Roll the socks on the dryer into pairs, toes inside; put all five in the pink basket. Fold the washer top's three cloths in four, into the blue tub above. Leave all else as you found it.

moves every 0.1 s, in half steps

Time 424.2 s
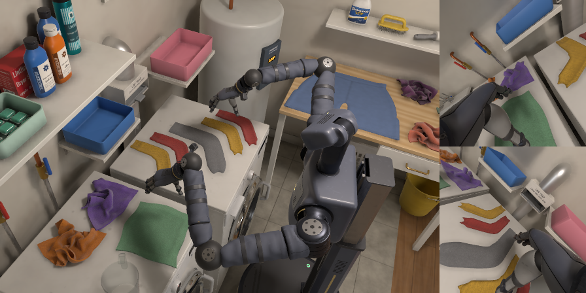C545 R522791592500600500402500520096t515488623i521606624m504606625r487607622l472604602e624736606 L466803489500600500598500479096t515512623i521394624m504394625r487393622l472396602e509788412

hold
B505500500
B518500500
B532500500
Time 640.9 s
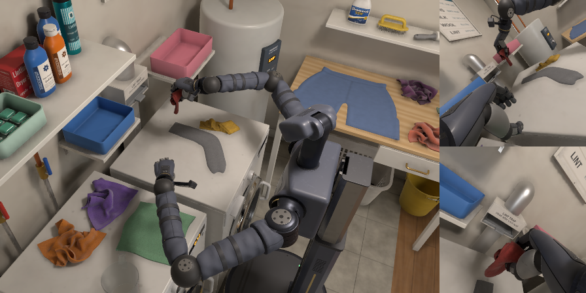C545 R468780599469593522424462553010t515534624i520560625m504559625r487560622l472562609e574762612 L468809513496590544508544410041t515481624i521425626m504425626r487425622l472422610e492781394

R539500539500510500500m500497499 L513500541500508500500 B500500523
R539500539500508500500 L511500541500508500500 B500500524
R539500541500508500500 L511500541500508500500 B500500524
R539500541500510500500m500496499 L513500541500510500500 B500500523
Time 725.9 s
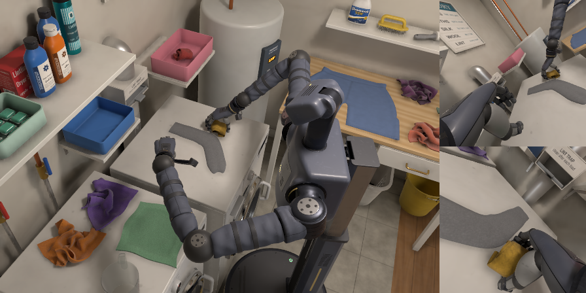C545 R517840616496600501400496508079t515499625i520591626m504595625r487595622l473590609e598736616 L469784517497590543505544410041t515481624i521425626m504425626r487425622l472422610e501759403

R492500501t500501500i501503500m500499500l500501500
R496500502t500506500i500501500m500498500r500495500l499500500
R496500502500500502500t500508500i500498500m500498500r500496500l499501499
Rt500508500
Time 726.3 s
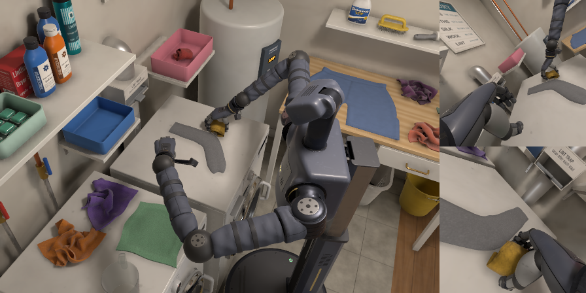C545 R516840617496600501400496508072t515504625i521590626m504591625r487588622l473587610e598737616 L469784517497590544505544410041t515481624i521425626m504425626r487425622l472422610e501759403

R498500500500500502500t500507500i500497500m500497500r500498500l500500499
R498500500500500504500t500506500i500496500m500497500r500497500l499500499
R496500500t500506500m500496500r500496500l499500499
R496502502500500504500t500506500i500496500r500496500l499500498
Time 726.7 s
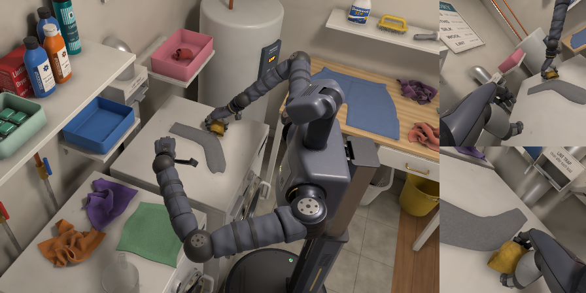C545 R515840617494600501400494508062t515510625i521585626m504587626r487584622l473582611e599738616 L469784517497590544505544410041t515481624i521425626m504425626r487425622l472422610e501759403

R498502502500500504500t500506500i500496500m500496500r500496500l499500498
Rt500507500r500497500l500499498
R496502502500500504500t500507500i500497500m500497500r500497500l500499499
Rt501508500i500497500m500497500r500497500l500498500
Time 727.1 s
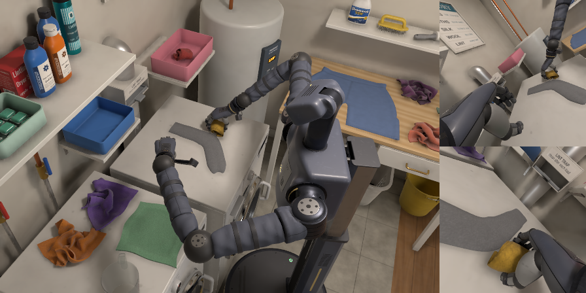C545 R516840617492600501401492508056t515511625i521581626m504583626r488580622l473581609e600739616 L469784517497590544505544410041t515481624i521425626m504425626r487425622l472422610e501759403

Rr500497500l500498500
Rt501508499i500497499m500497499r500497500l500497500
R496504502t500507499i500497499m500497499r500497500l500497500
R496502502t500507500i500497500m500496500r500496500l500497500
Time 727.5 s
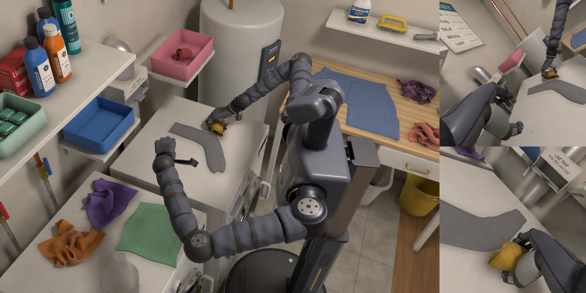C545 R516840617492600501401491508048t515516624i521577625m504580625r488577622l473578609e600739616 L469784517497590544505544410041t515481624i521425626m504425626r487425622l472422610e501759403

R496488502500502504500t500507499i500497500m500497500l500497500
R496474504500504504500m500497500r500497500
R496460502500506506500t500505499i500496500m500497500r500496500l500496500
R500454500500506506500m500497500
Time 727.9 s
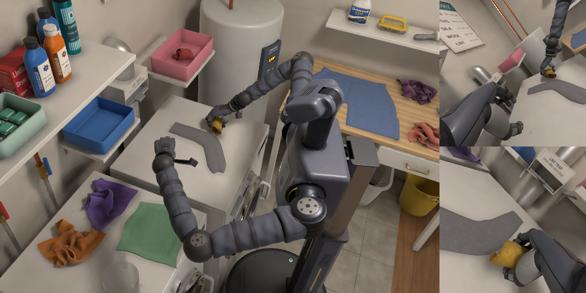C545 R515835617489599501401489511037t515523623i521574625m504576625r488572622l473575609e603737615 L469784518497590543505544410041t515481624i521425626m504425626r487425622l472422610e501759403

R500458500500506506500t500503500i500497500m500497500r500497500l500497500
R500470500500506504500t500503500i500497500m500497500r500498500l500498500
R498484500t500503500r500498500l500497500
Rt500503500i500497500m500497500r500497500
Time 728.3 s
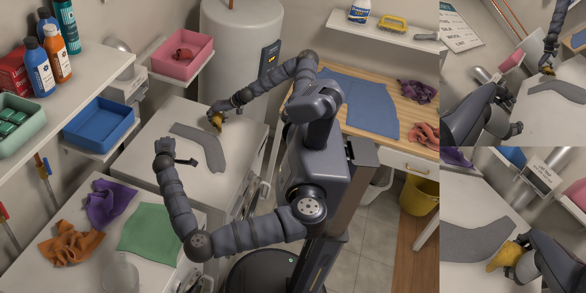C545 R514828617486599502402486514031t515526623i521571625m504572625r488569622l472571609e607734614 L469784517497590544505544410041t515481624i521425626m504425626r487425622l472422610e501759403

Rt500503500l500497500
Rt500503500i500497500m500497500r500497500
Rt500503500l500497500
Rt500503500i500497500m500497500r500497500
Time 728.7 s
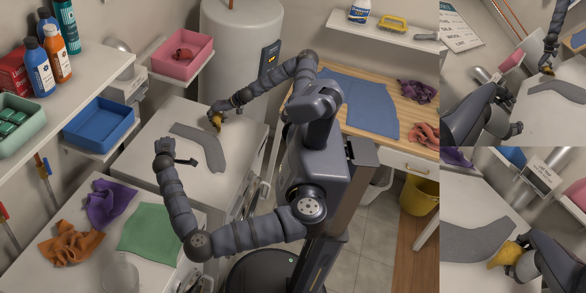C545 R514828617486599502402486514024t515529624i521568625m504569625r488566622l472567609e606734614 L469784517497590544505544410041t515481624i521425626m504425626r487425622l472422610e501759403

Rt500504500i500497500r500497500l500497500
Rm500497500
Rt500504499i500497499r500497500l500497500
Rt500504499i500497499m500497500r500497500l500497500
Ri500497499
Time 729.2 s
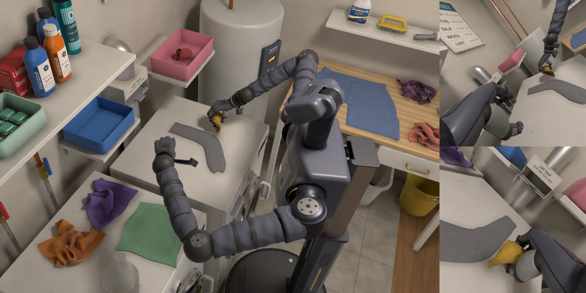C545 R514828617486599502402486514018t515532623i521565625m504566625r488562622l472564609e606734614 L469784517497590544505544410041t515481624i521425626m504425626r487425622l472422610e501759403

hold
Ri500497500
Rm500498499r500499499l500499500
R500488500t500503500
R498468502500502502500t500504499r500498500
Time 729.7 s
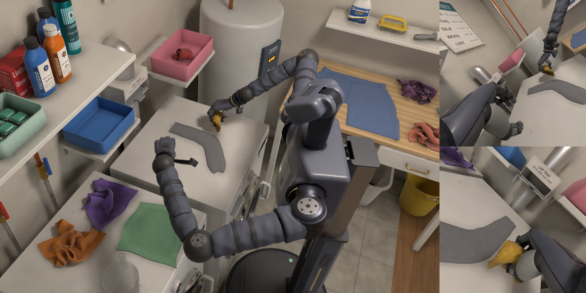C545 R514827617486599502402486514016t515532624i521563625m504564625r488561621l472562609e607733614 L469784518497590543505544410041t515481624i521425626m504425626r487425622l472422610e501759403

R494448504500504504500i500497499l500499500
R492430507502504506500m500498500
R493418509503504508500
R491410509501506508500
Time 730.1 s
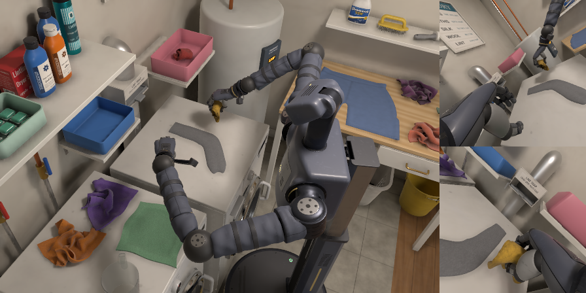C545 R512810619481598504404481518015t515533623i521563625m504563625r488560622l472561609e609723611 L469784517497590543505544410041t515481624i521425626m504425626r487425622l472422610e501759403

R489408511500506506500
R487408511500506506500
R485410511501508508500
R485410513503508508500
